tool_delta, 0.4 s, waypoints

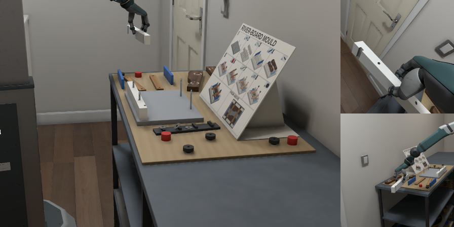R -143 385 2205, -2 100 4, 88 0 48, 19, tips 15 29 124, 20 64 125, 4 63 125. Base. Camera 1405, 1 34 94, 100 -2 0

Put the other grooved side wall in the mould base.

R499500500500500500485t501511497i500492497m500496499 B482500512
